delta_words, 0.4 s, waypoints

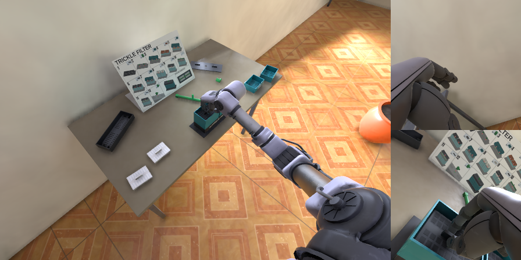R 59 684 551, -2 100 2, -74 -2 67, 0, tips 14 41 124, 21 55 125, 5 55 125, -12 42 56, -28 40 51. L -530 507 -125, -36 93 5, 83 34 -45, 96, tips 15 12 123, 26 -105 124, 5 -106 125, -16 -106 122, -40 -102 103. Base. Head -46 57. Camera 1577, 0 84 54, 100 0 0

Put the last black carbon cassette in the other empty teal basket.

R down 2 tipaway 0t500499500i500501500m500501500r500499501l500500500 L right 0 cw 1 tipright 1 B500499500
